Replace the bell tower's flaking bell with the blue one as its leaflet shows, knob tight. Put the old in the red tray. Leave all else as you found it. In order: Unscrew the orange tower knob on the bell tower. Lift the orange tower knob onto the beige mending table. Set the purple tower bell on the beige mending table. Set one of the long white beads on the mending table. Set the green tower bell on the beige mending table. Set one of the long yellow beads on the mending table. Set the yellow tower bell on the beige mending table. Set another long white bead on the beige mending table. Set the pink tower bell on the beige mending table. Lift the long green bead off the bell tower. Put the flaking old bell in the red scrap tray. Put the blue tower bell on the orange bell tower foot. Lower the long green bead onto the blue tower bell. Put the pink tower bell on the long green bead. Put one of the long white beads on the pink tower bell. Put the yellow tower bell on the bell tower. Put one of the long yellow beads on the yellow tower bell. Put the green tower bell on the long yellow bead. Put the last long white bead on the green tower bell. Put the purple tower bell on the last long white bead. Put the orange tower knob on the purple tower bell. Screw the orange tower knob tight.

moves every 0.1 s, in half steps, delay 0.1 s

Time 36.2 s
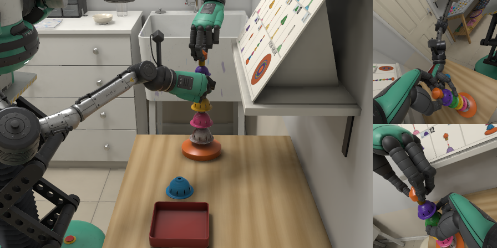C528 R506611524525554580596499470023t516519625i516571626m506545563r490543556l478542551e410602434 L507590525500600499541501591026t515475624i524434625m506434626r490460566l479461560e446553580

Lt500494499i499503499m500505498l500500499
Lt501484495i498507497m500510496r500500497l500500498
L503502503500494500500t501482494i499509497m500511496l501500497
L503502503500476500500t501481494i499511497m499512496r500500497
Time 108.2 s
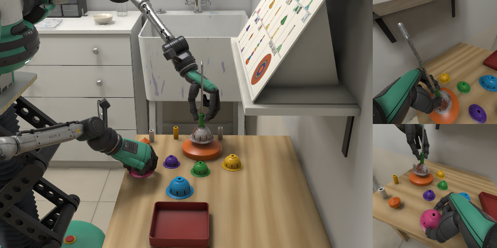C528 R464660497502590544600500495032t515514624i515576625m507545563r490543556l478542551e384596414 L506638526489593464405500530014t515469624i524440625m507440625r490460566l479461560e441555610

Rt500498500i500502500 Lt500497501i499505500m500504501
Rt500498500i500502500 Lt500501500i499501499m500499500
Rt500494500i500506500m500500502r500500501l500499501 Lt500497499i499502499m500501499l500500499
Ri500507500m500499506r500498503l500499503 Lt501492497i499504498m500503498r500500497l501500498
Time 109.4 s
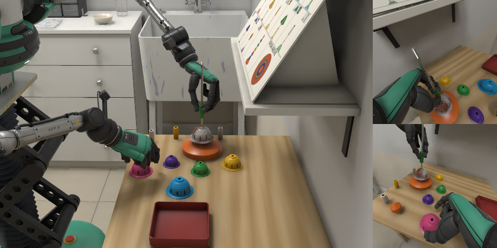C528 R465652497502590544600500495042t515507624i515585625m507544574r490540564l478540558e385594412 L507628526489593464405501530009t515467624i524443626m506442625r490460559l479461554e440552612

R573476510i500502500r500500502 L499410502502500501500t501492498m500504498r500499498
R592490519l501499501 L500426500508500499500t501491498i499506498m500505498l500499499
R594496526e567520545 L498444499517500496500r500499499l500499499
R591496529 L498454496527500494500
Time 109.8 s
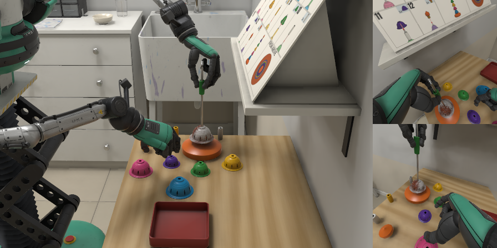C528 R481647500501590544600500496045t515505624i515588625m507544574r490540566l479539559e394596417 L507611526490594468405500530009t515466624i524443626m506442625r490459557l479460552e438543614

R589494532 L497458495532500491500r499499499l500499499e503450460
R586494535 L497458495535500490500t500493498i499505498m500504498r499499499e501450456
R579496540 L497460495536500489500r499498499e498454456
R556504549 L497462495536500489500m500504498e498456451
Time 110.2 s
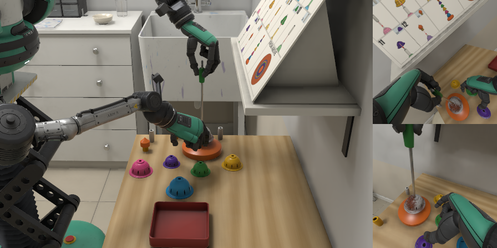C528 R500646507501590544600501496045t515505624i515588625m507544574r490540566l479539560e409598429 L507602525497600491405500530008t515466624i524443626m506443625r490458556l478459551e438533607

R532508557 L498458496532500491500
R512510556 L498450499514500496500t500494498i499504499m500503499
R504508551 L499440502497500500500t500495498
R500506543 L499440504490500502500
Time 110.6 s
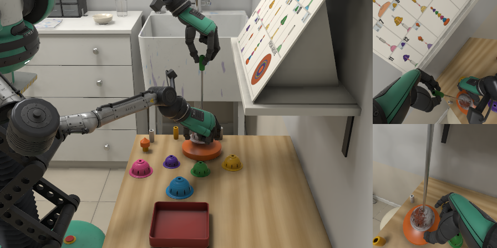C528 R507648519501590544600500496045t515505624i515588625m507544574r490540566l479539560e417600441 L507592525502600508404500530008t515466624i525443626m506443625r490457556l478458551e437525599

R500504534498500499500 L500444506492500503500
R500502516 L498450514492500503500e487488521
L495462527493502502500e482488532
R500498500 L492486549497510500500
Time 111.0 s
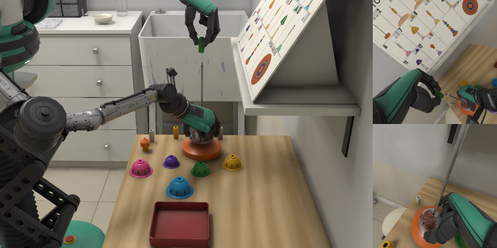C528 R507649525502590543600500496045t515505624i515588625m507544574r490540566l479539560e419602446 L507581528500600501404500530008t515467624i524444626m506443625r490457556l478458551e435523604

L492514564499518502500t501493498
L492532570499526502500
L491542569500534500500
L490544566500536500500e477538563
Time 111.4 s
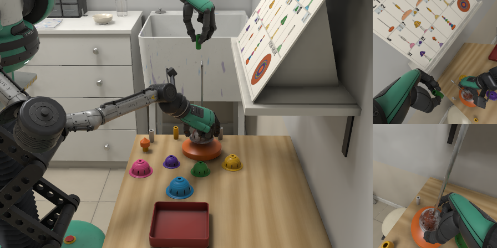C528 R507648525502590544600500496045t515505624i515588625m507544574r490540566l479539560e419602446 L505584541500600500410500544008t515467624i524444626m506443625r490457556l478458551e431526617

L490546563502536501500i498505498
L490544563502538501500t502492498
L490544566500538500500m499503498
L493544566500536500500t502491498
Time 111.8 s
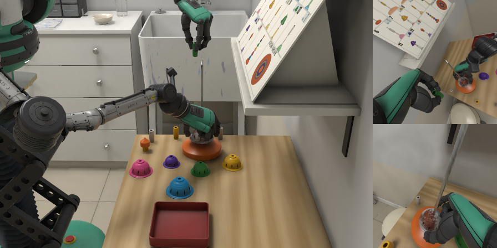C528 R507648525502590544600500496045t515505624i515588625m507544574r490540566l479539560e419602446 L502594555500600500426500568008t515467624i524443625m506443625r490457556l478458551e426536630

L493542563500534500500
L492534549500528500500t501491497
L495524533499520502500
L498512517500512500500
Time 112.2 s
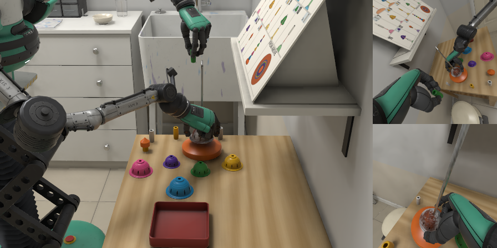C528 R507648525502590544600500496045t515505624i515588625m507544574r490540566l479539560e419602446 L501603568500600500444500583008t516466624i524443626m505444624r490457556l478458551e422545637

L499502504500504500500
hold
hold
Rt500503500i500497500
Rt500505500i500495500
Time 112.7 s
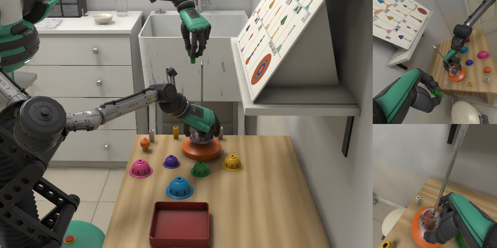C528 R507648525502590544600500496045t515505624i515588625m507544574r490540566l479539560e419602446 L501603569500600499446500584008t516466623i524443626m505443624r490457556l478458551e421547638

Ri500495500 Lt500492498i499506498
Rt500505500i500495500
Rt500504500i500495500
Rt499504500i500495500
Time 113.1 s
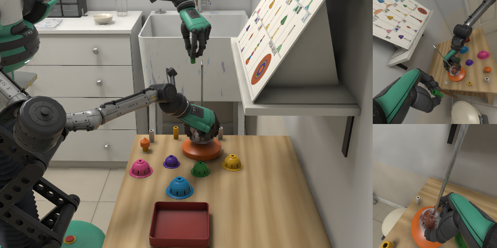C528 R507648525502590544600500496038t515510624i515582625m507544574r490540566l479539560e419602446 L501603569500600500446500584008t515466624i524443626m505443624r490457556l478458551e421547638

Rt500499500i500495500
Rt500503500i500497500
Rt501508499i501493499m500500498r500501498l500500498
R497496500t500513499i501490499m500500497r500500497
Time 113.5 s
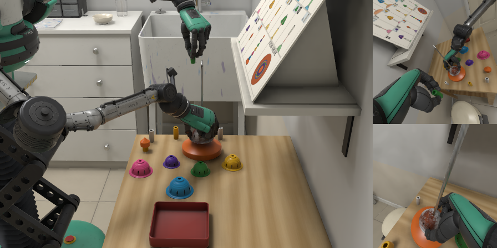C528 R507648525502590544600500496035t515511624i515579626m507544574r490540566l479539560e419602446 L501603569500600500446500584008t515466624i524443625m505443624r490457556l478458551e421547638

R497484500m500500497l501500497
R500464500t501513499i501487499m500500497r500500497
R501438498m500500497r500500497l501501497
R500416500i501487498m500500497r500500497e516472485
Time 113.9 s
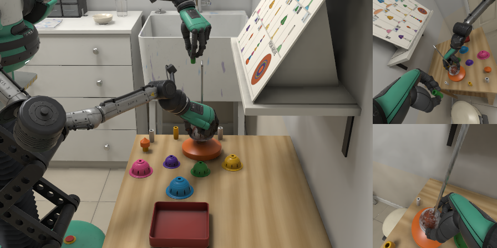C528 R507645525502590544600500496033t515513624i515579625m507544570r490540563l479539557e419601445 L501603569500600500446500584008t515466624i524443625m506443624r490457556l478458551e421547638

R500404500m500500497r500500497l500500498e520466486
R500402500502500501500m500500497r500501497l500500498e519466490
R500400500e521466494
R500400500m500500497r500501498l500501498e523464498
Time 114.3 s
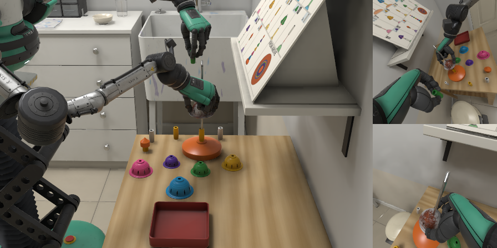C528 R507625525502590544600500496033t515513624i515578625m507544566r490540559l479540554e422594442 L501603569500600500446500584008t515466624i524443625m505443624r490457556l478458551e421547638

R502400501e523464501
R502400501500500500500e523462504
R500400500m500501499r499501499l500501499e524460505
R498400499e523458507 Le500492500
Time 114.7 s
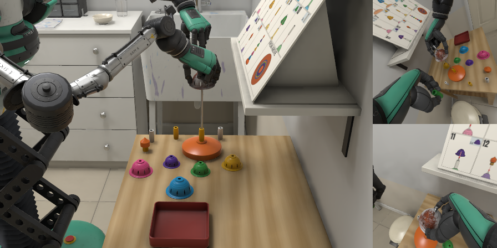C528 R507603525502590544600500496033t515513624i515578625m507544564r490541557l479541552e427587442 L501603569500600500446500584008t515466624i524443625m505443624r490457556l478458551e421547638

R491404492500504500500e517460502 Lt500491498i499506498m501502500
R483416480500508500500r500501499 L500498500
R475464449500514500500
R472518423500522500500
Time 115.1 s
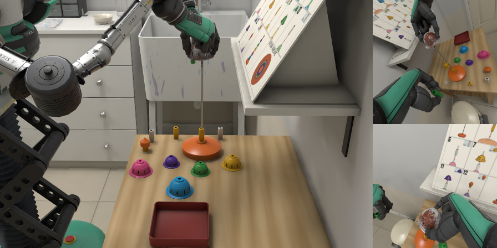C528 R505583523504590544600500493034t515513624i515578625m507545563r490542557l478541551e431578442 L501604569500600500446500584008t514466624i524444625m506442625r490457556l478458551e421546637

R478552412502524501500
R484564412499524502500 Lt501492497m499504498
R485568413499522502500
R486568416500522500500e439512445
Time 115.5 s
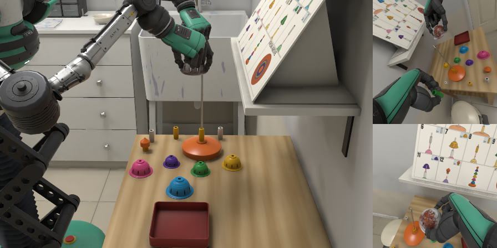C528 R500591505511590543597500475034t515513624i515578625m507545563r490542556l478541551e420583429 L501604569500600500446500584008t514466624i524444625m506442625r490457556l478458551e421546637

R487566417500522500500
R486566416499522502500
R486566416499522502500
R487566417500522500500
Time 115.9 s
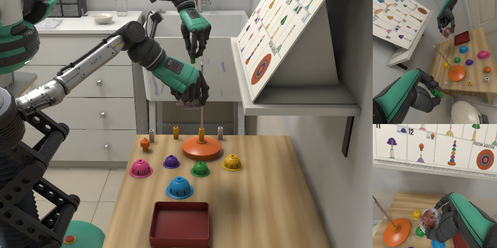C528 R498606486518590540591500460034t515513624i515578625m507545563r490542556l478541551e407586418 L501604569500600499446500584008t514466624i524444625m506443625r490457556l478458551e421546638

R487566417500522500500
R484566417499522502500
R484566417497522500500e456486475
R487564417498522499500 Lt502492498i498506498
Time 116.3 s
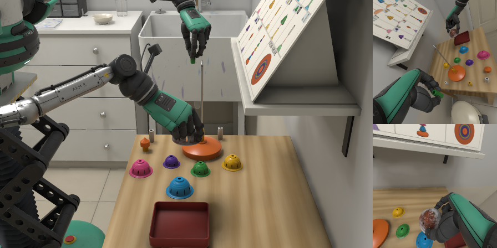C528 R495621468524590537583501445034t515513624i515578625m507545563r490542556l478541551e395585411 L501604569500600499446500584008t514466624i524444625m506443625r490457556l478458551e421546637

R487564417500522500500
R486566419500522500500
R488566431500520500500
R491564447500516500500
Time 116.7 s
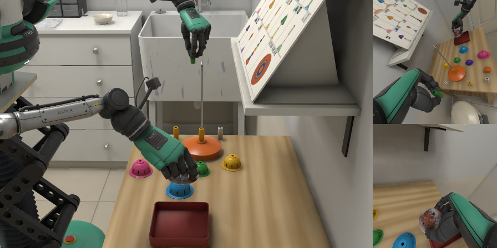C528 R493636450530590532573500432034t515513624i515578625m507545563r490542556l478541551e387583407 L501604569500600500446500584008t514466624i524444625m506443625r490457556l478458551e421546637

R495554469
R498540490
R500520500
R499504502
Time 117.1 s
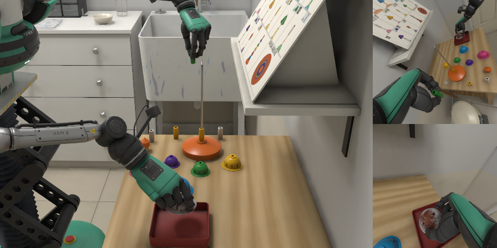C528 R492648442532590530568500427034t515513624i515578625m507545563r490542556l478541551e385585408 L501604569500600500446500584008t514466624i524444625m506443625r490457556l478458551e421546637

hold
hold
R500514497
R500528497
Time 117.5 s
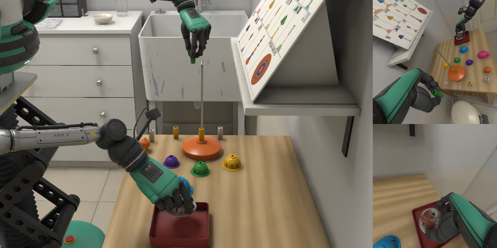C528 R492648442532590530568500427034t515513624i515578625m507545563r490542556l478541551e384586408 L501603569500600500446500584008t514466624i524444625m506443625r490457556l478458551e421546637

R498540496
R497544495
R498536496e505510507
R500522497t501510499i501491499
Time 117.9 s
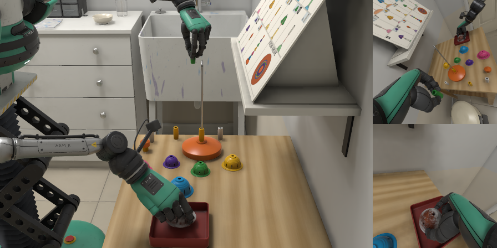C528 R491656441532590530568500427034t515513624i515578625m507545563r490542556l478541551e385589410 L501604569500600500446500584008t514466624i524444625m506443625r490457556l478458551e421546637

Rt500503500i500497500
Rt500499500i500501500
Rt500498500i500501500
Rt500498500i500502500
Rt500498500i500502500
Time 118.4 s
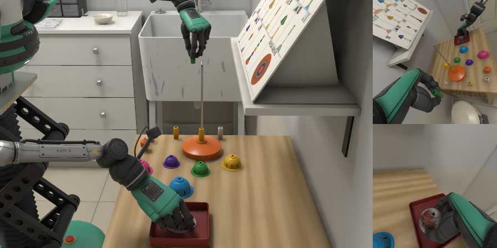C528 R492659441532590530568500426037t515510624i515581625m507545563r490542556l478541551e385590410 L501604569500600500446500584008t514466624i524444625m506443625r490457556l478458551e421546637

Rt500495500i500506500m500500502r500499501l500499501
Rt500495500i500507500m500499506r500497503l501498503
Rr500498506l501498505
Rm500500506l500500504
R500498500m500500506r500500503l500500503
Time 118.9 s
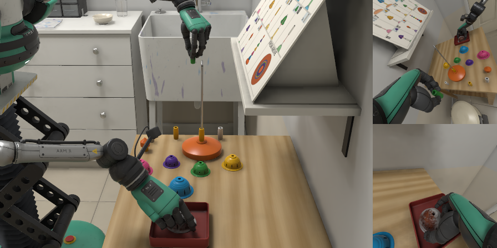C528 R492659441532590530568500426045t515506624i515588625m507544568r490540561l479539555e385590410 L501604569500600500446500584008t514466624i524444625m506443625r490457556l478458551e421546637

R500484500r500500502
R500466500r500500502l500500502
R500442500r500500502
R500428503500498500500r500500502l500500502
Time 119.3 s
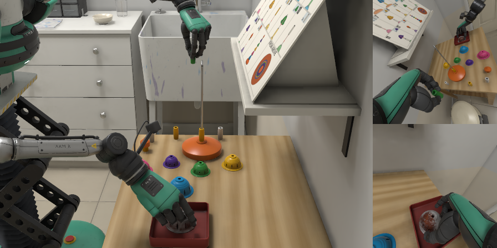C528 R491654441532590530568500426046t515505624i515588625m507544574r490540564l478540557e385588409 L501604569500600500446500584008t514466624i524444625m506443625r490457556l478458551e421546637

R501438514500488500500r500500502
R500458524500478500500
R502476531500470500500
R503492537500466500500
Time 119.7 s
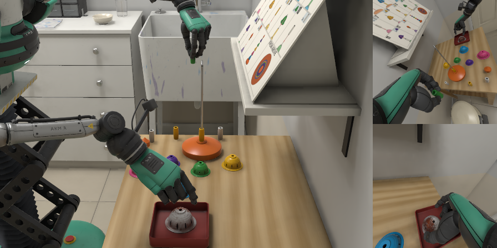C528 R491643445529590533576500435046t515505624i515588625m507544574r490540566l478540559e384582406 L501604569500600500446500584008t514466624i524444625m506443625r490457556l478458551e421546637

R503498537500464500500
R501498538502464501500
R501498538502464501500
R501498538500464500500
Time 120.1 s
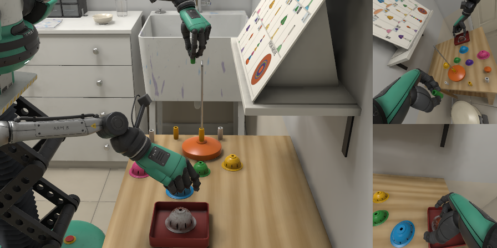C528 R492642453518590540590500457046t515505624i515588625m507544574r490540566l478540559e385581406 L501604569500600500446500584008t514466624i524444625m506443625r490457556l478458551e421546637

R503498540500464500500
R503498540500464500500
R501498538500464500500
R501498538500464500500
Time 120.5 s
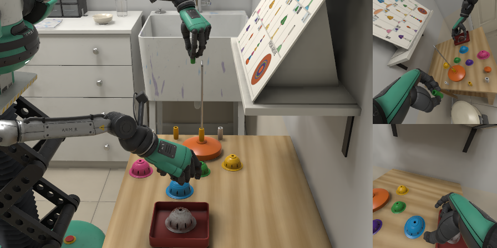C528 R492642462507590543599500484046t515505624i515588625m507544574r490540566l478540559e388582407 L501604569500600500446500584008t514466624i524444625m506443625r490457556l478458551e421546637

R503498540500464500500
R503502540500466500500
R501512538500468500500
R501522533500470500500 Lt502491497m500502499
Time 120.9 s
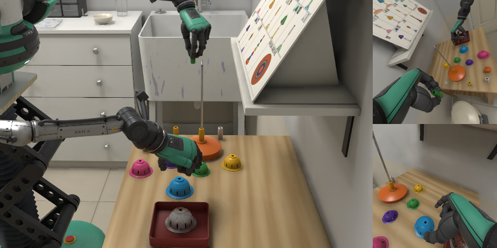C528 R492642471495590543599500510046t515505624i515588625m507544574r490540566l478540559e394584410 L501604569500600500446500584008t514466624i524444625m506443625r490457556l478458551e421546637

R500532518500482500500e519512514
R499534507500494500500
R500520500
R498506499 Lt502493498
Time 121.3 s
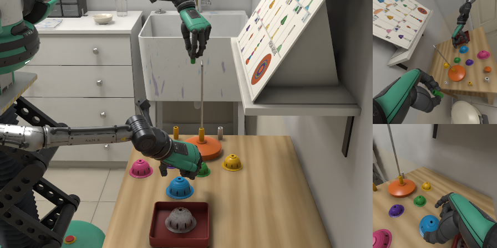C528 R492649475490590543598500522046t515505624i515588625m507544574r490540566l478540559e398587413 L501604569500600500446500584008t515466623i524443626m506443625r490457556l478458551e421546637

Lt502495499i499505498m501501500
hold
R500500500
R500510500 Lt501494498
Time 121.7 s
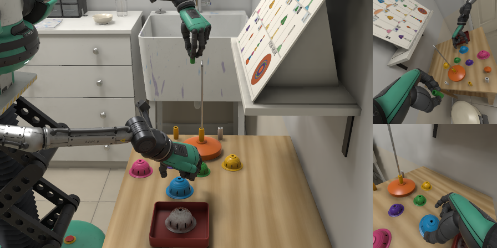C528 R492649474490590543598500522046t515505624i515588625m507544574r490540566l478540559e398587413 L501603569500600500446500584009t515467624i524444625m507443625r490457556l478458551e421546637

R498522499
R497536500
R497544500
R500538500
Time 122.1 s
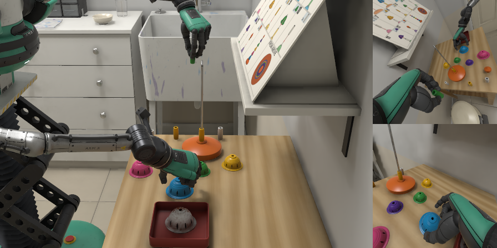C528 R491655474490590543598500522046t515505624i515588625m507544574r490540566l478540559e398589414 L501604569500600500446500584008t515467624i524444625m507443625r490457556l478458551e421546637

R500526500
R498514499
hold
hold
